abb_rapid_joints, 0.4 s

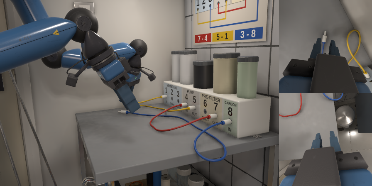R joints -3 -27 135 -1 -79 3, 368 -202 138, 48 2 -88, 1 -100 -2, 26. L joints -10 13 86 -15 -113 139, 464 204 69, -21 28 -94, 73 69 4, 26. Torso joints 747. Camera 199 -763 277, 32 93 -18, 94 -33 -4
T_ROB_R: MoveAbsJ [-3.2,-27.3,135.2,-0.6,-78.9,3.0], vmax, fine, tool0;
T_ROB_R: g_MoveTo 26.2;
T_ROB_L: MoveAbsJ [-9.6,13.0,85.8,-15.0,-113.3,139.1], vmax, fine, tool0;
T_ROB_L: g_MoveTo 26.2;
Set_torso [746.8];

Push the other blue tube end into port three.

T_ROB_R: MoveAbsJ [-1.3,-28.4,135.8,0.3,-78.5,1.1], vmax, fine, tool0;
T_ROB_L: MoveAbsJ [-9.6,12.9,86.1,-14.9,-113.2,138.9], vmax, fine, tool0;
